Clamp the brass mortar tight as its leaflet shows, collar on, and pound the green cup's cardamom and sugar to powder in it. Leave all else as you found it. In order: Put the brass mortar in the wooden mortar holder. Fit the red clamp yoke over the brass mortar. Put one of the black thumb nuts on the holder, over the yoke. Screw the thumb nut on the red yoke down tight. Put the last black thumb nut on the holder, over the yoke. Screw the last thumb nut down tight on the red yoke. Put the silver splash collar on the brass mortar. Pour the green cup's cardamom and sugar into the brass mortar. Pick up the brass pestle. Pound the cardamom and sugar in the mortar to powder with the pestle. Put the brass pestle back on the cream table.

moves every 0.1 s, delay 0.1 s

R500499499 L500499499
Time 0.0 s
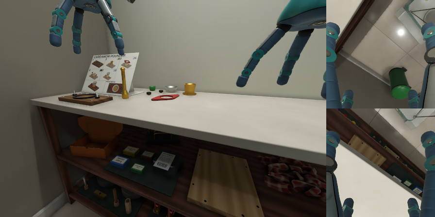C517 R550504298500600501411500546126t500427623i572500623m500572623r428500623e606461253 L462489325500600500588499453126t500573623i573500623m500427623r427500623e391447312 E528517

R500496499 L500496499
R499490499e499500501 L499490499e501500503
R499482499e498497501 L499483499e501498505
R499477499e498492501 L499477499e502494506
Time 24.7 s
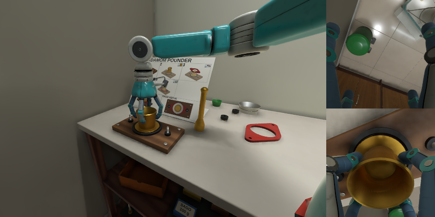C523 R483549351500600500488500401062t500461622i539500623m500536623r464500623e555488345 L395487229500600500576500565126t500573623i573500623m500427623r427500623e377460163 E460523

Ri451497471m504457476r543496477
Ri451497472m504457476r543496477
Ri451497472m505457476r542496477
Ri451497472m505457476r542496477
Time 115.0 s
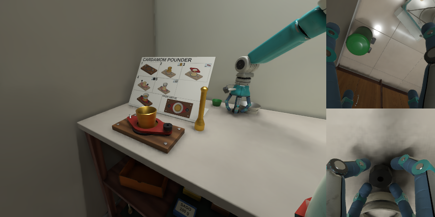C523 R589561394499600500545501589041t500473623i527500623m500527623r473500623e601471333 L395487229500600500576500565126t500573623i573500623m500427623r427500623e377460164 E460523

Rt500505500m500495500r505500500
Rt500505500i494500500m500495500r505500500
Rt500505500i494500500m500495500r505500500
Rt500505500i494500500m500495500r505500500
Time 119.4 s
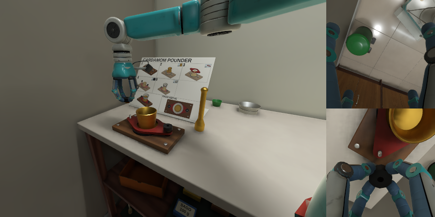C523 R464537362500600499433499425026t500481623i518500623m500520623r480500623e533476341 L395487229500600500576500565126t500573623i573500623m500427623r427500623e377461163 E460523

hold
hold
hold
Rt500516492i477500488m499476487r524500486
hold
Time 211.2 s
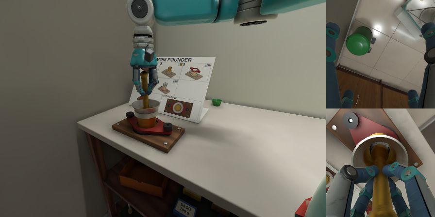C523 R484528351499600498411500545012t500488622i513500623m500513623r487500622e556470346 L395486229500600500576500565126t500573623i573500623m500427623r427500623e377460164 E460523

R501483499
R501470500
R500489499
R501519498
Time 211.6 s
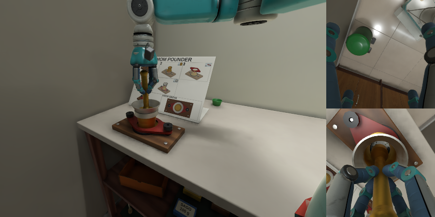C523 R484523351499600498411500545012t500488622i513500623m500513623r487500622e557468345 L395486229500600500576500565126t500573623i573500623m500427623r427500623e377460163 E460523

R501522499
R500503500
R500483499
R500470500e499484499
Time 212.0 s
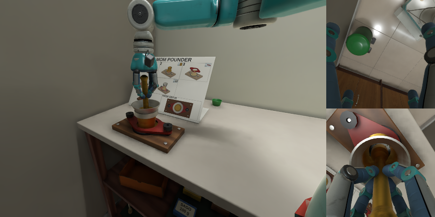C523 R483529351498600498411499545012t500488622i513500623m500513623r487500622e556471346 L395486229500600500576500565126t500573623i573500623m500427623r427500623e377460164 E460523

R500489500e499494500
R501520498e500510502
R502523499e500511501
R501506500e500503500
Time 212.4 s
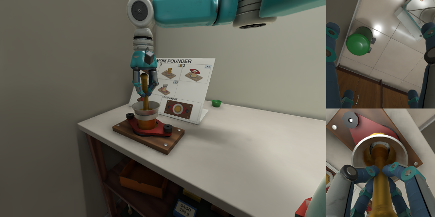C522 R483529351499600498411500545012t500488622i513500623m500513623r487500622e556471346 L395488229500600501576500565126t500573623i573500623m500427623r427500623e377461163 E460523

hold
hold
hold
R501483500
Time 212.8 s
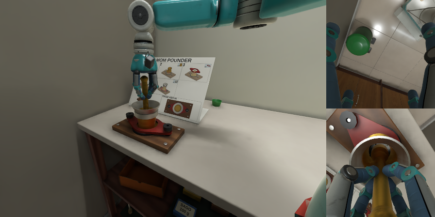C523 R483529351498600498411499545012t500488622i513500623m500513623r487500622e556471346 L395487229500600501576500565126t500573623i573500623m500427623r427500623e377461164 E460523

R501470500
R499489499
R500519498
R501521499
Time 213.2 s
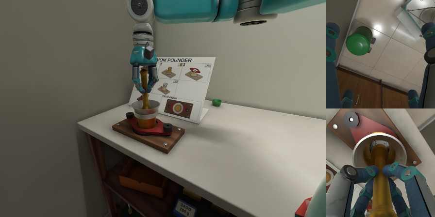C523 R483526351499600498411500545012t500488622i513500623m500513623r487500622e556469346 L395487229500600500576500565126t500573623i573500623m500427623r427500623e377461164 E460523

R501502500
R501483499
R500470500
R500489500
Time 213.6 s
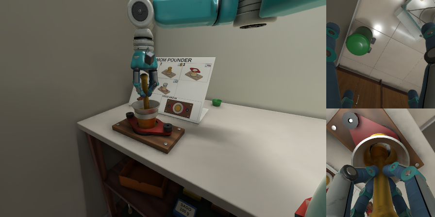C523 R484526351499600498411500545012t500488622i513500623m500513623r487500622e557471345 L395487229500600500576500565126t500573623i573500623m500427623r427500623e377460163 E460523

R501520498e499508501
R501522498e499507501
R500502500
R501483499
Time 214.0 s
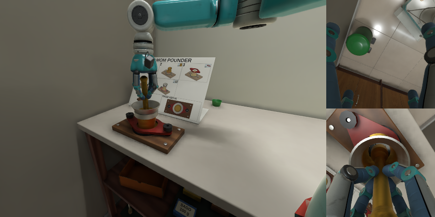C523 R483530351498600498411499545012t500488622i512500623m500513623r487500622e556471345 L395487229500600500576500565126t500573623i573500623m500427623r427500623e377461163 E460523

R501470500
R500489500
R501519498
R501522499
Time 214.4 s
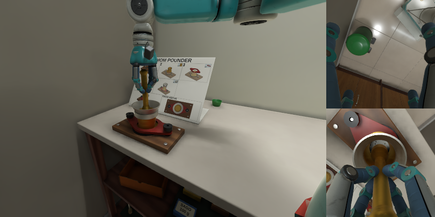C523 R483526351499600498411500545012t500488622i513500623m500513623r487500622e556469346 L395487229500600500576500565126t500573623i573500623m500427623r427500623e377461164 E460523

R500503500
R501483499
R501470499
R500489500
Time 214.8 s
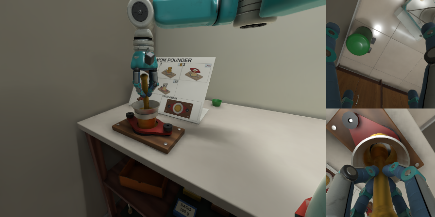C523 R484526351499600498411500545012t500488622i513500623m500513623r487500622e557470345 L395487229500600500576500565126t500573623i573500623m500427623r427500623e377461163 E460523

R500520498
R501522499
R501502500
R501483499e501489499
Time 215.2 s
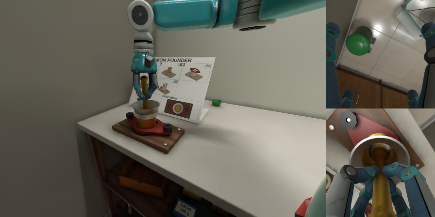C523 R483529351498600498411499545012t500488622i512500623m500513623r487500622e556472345 L395487229500600500576500565126t500573623i573500623m500427623r427500623e377461163 E460523

R500470500
R500489500
R501520498
R501522499
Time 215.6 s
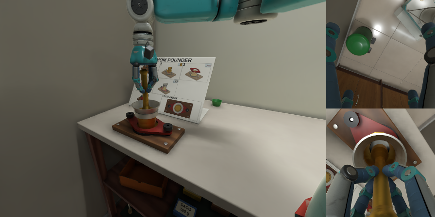C523 R483524351498600498411499545012t500488622i513500623m500513623r487500622e557468345 L395487229500600500576500565126t500573623i573500623m500427623r427500623e377460164 E460523

R500502500
R501483499
R501470500
R500489499
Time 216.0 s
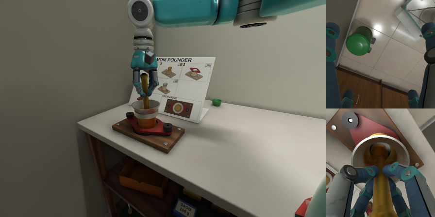C523 R484525351499600498411500545012t500488622i513500623m500513623r487500622e557470345 L395487229500600500576500565126t500573623i573500623m500427623r427500623e377460163 E460523

R501520498
R501522499
R500504500
R500492499
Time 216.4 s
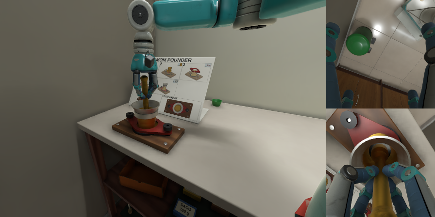C523 R483529351498600498411499545012t500488622i512500623m500513623r487500622e556471346 L395487229500600500576500565126t500573623i573500623m500427623r427500623e377460164 E460523

R500479499e501487499
R500459500
R503446499
R515452499
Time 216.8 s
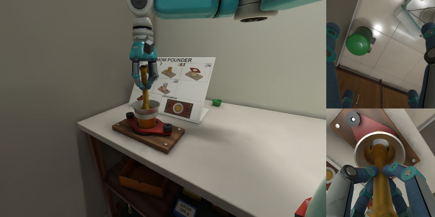C523 R484518351498600498411500545012t500488622i513500623m500513623r487500622e557467345 L395487229500600500576500565126t500573623i573500623m500427623r427500623e377461163 E460523

R527467500
R529483501
R523492500
R513496499
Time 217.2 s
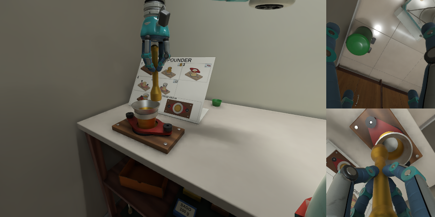C523 R492507351498600498411499545012t500488622i513500623m500513623r487500622e565461344 L395487229500600500576500565126t500573623i573500623m500427623r427500623e377461163 E460523

hold
R501497499
hold
hold
hold
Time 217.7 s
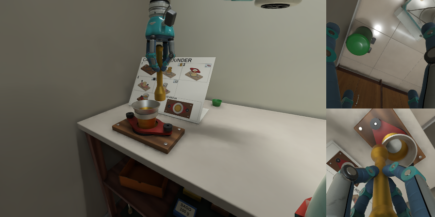C523 R496507351498600498411499545012t500488622i513500623m500513623r487500622e568460343 L395487229500600500576500565126t500573623i573500623m500427623r427500623e377461163 E460523

hold
R500496498
hold
hold
hold
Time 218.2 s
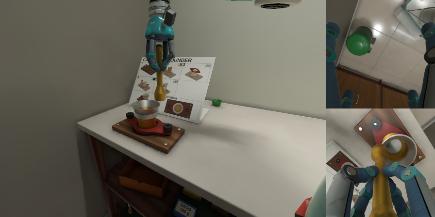C523 R496507351498600498411500545012t500488622i513500623m500513623r487500622e568460343 L395487229500600500576500565126t500573623i573500623m500427623r427500623e377461163 E460523

R493497499
R484498499
R474502500
R470508500
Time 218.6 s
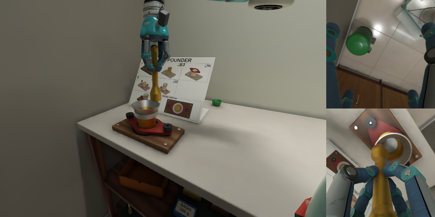C523 R491508351499600498411500545012t500488622i513500623m500513623r487500622e565461344 L395487229500600500576500565126t500573623i573500623m500427623r427500623e377461163 E460523

R479520499500500501500
R493531499e493514502
R500536499e499516502
R501533499e501514501
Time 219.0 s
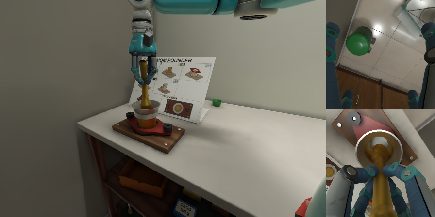C523 R483517351498600498411500545012t500488622i513500623m500513623r487500622e556466345 L395487229500600500576500565126t500573623i573500623m500427623r427500623e377461163 E460523

R501525498
R501516498
R500505499
R502500499
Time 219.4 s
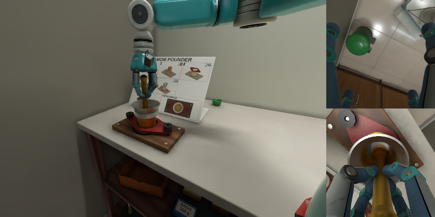C523 R483529351497600498411498545012t500488622i512500623m500513623r487500622e556471345 L395486229500600500576500565126t500573623i573500623m500427623r427500623e377460164 E460523

R502483499
R501470500
R500489499
R501520498
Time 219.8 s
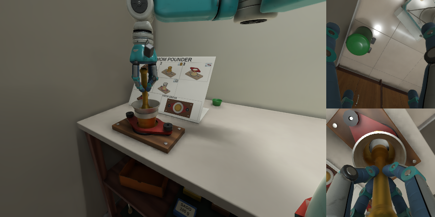C523 R483523351498600498411499545012t500488622i513500623m500513623r487500622e557468345 L395487229500600500576500565126t500573623i573500623m500427623r427500623e377460163 E460523

R501523499
R500502500
R501483499
R501470500
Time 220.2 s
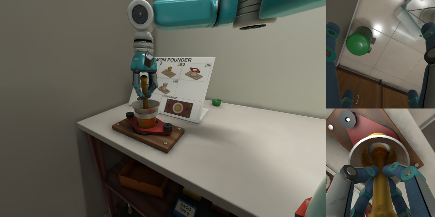C523 R483529351498600498411499545012t500488622i513500623m500513623r487500622e556471346 L395487229500600500576500565126t500573623i573500623m500427623r427500623e377460164 E460523

R500489500e499495500
R501520498e499508501
R501522499e499508501
R500504500
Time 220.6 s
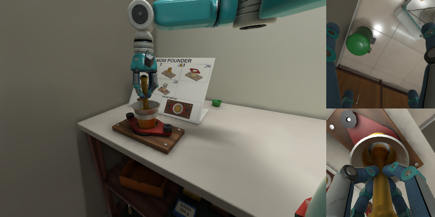C523 R483530351498600498411499545012t500488622i512500623m500513623r487500622e556471346 L395487229500600500576500565126t500573623i573500623m500427623r427500623e377460163 E460523

R501483500
R501470500
R500489499
R500519498
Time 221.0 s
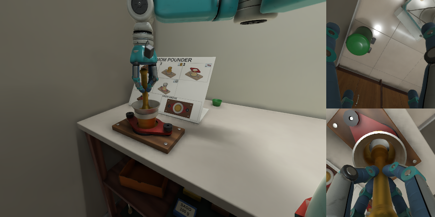C523 R483524351498600498411499545012t500488622i513500623m500513623r487500622e557468345 L395487229500600500576500565126t500573623i573500623m500427623r427500623e377460163 E460523

R501522499
R500503500
R501483499
R501470500
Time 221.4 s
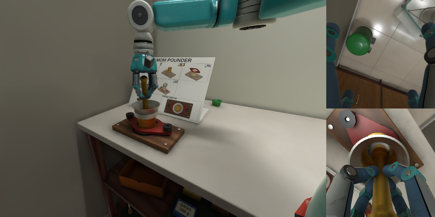C523 R483529351498600498411499545012t500488622i513500623m500513623r487500622e556471346 L395487229500600501576500565126t500573623i573500623m500427623r427500623e377461164 E460523

R500489500
R501520498
R501522499
R500504500
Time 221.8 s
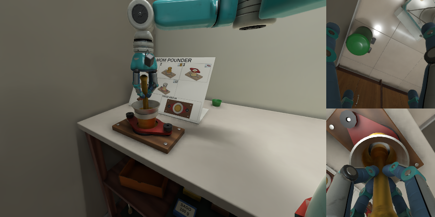C523 R483529351498600498411499545012t500488622i512500623m500513623r487500622e556471345 L395487229500600500576500565126t500573623i573500623m500427623r427500623e377461164 E460523

R501492499e500495500
R501479499e501487499
R500459500e501479498
R502446499
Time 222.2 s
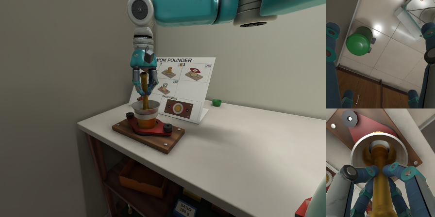C523 R483524351498600498411499545012t500488622i513500623m500513623r487500622e556469345 L395487229500600500576500565126t500573623i573500623m500427623r427500623e377460163 E460523

R514451499
R527466500
R530482500
R524492499
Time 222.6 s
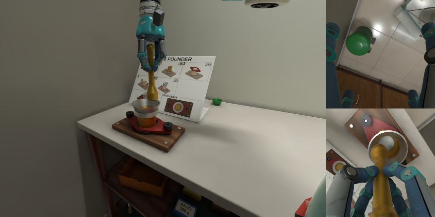C523 R491506351498600498411499545012t500488622i513500623m500513623r487500622e562460344 L395486229500600500576500565126t500573623i573500623m500427623r427500623e377460164 E460523

R513497499
hold
hold
hold
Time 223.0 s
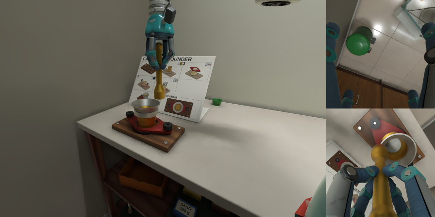C523 R495506352498600498411499545012t500488622i513500623m500513623r487500622e568459343 L395486229500600500576500565126t500573623i573500623m500427623r427500623e377460164 E460523

R501488499
R504480499
R517481500
R532490501
